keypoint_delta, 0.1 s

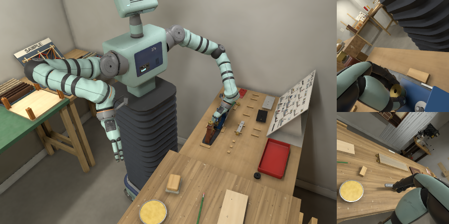R -207 661 615, 0 100 0, 29 0 -96, 81, tips 13 -10 103, 18 89 104, 3 90 105. L 246 1042 1150, 0 100 -1, 77 0 63, 19, tips 14 -24 104, 20 -56 105, 5 -54 105. Base. Camera 1081, -3 63 77, 100 5 0

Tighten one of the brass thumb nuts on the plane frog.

R499500499501500501501500501 L499499499491501486508501516t502478492i499510497m500510495 B500500500
